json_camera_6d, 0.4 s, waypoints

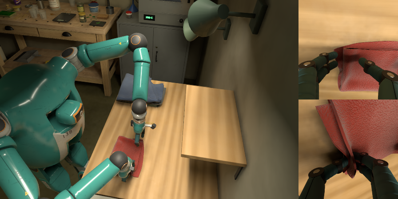R -97 345 1054, 9 47 88, 28 -86 43, 2, tips 0 -7 141, 12 12 145, -12 12 145. L -53 211 1161, -3 75 66, -19 64 -74, 45, tips 0 32 145, 12 -31 147, -12 -31 147. Base. Camera 1783, 3 -75 -66
{"right": {"position": [-0.097, 0.345, 1.054], "rotation": [-0.954, -0.211, 0.211, 0.284, -0.856, 0.431], "gripper": 0.002, "thumb": [0.000, -0.007, 0.141], "index": [0.012, 0.012, 0.145], "middle": [-0.012, 0.012, 0.145]}, "left": {"position": [-0.053, 0.211, 1.161], "rotation": [0.982, 0.145, -0.121, -0.187, 0.640, -0.745], "gripper": 0.045, "thumb": [0.000, 0.032, 0.145], "index": [0.012, -0.031, 0.147], "middle": [-0.012, -0.031, 0.147]}, "base": [0.000, 0.000, 0.000]}

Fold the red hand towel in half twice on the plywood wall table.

{"right": {"position": [-0.098, 0.349, 1.057], "rotation": [-0.954, -0.214, 0.209, 0.287, -0.853, 0.436], "gripper": 0.000, "thumb": [0.000, 0.011, 0.131], "index": [0.012, -0.007, 0.136], "middle": [-0.012, -0.008, 0.136]}, "left": {"position": [-0.053, 0.224, 1.172], "rotation": [0.982, 0.146, -0.120, -0.186, 0.631, -0.753], "gripper": 0.046, "thumb": [0.000, 0.032, 0.145], "index": [0.012, -0.031, 0.147], "middle": [-0.012, -0.031, 0.146]}, "base": [0.000, 0.000, 0.000]}
